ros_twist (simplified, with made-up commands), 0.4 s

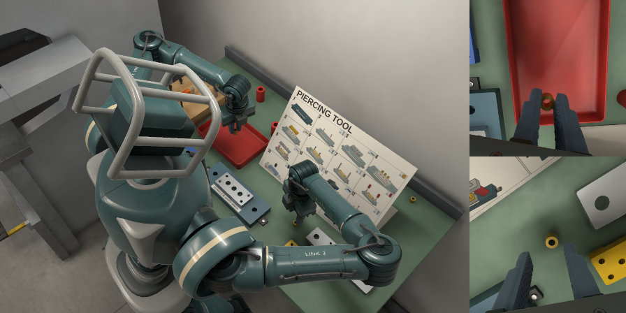R 372 -126 57, 0 0 -100, -24 -97 0, 35. L 399 209 117, 3 14 -99, 99 -17 1, 15. Base. Camera -116 -526 1160, 34 49 -80, 80 -59 -2

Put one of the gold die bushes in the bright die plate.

right_twist: {linear: {x: 0.000, y: 0.000, z: 0.000}, angular: {x: 0.00, y: 0.00, z: 0.00}}
right_gripper: {position: 0.035}
left_twist: {linear: {x: -0.167, y: -0.162, z: -0.041}, angular: {x: -0.08, y: 0.01, z: 0.39}}
left_gripper: {position: 0.000}
cmd_vel: {linear: {x: 0.000, y: 0.000}, angular: {z: 0.000}}
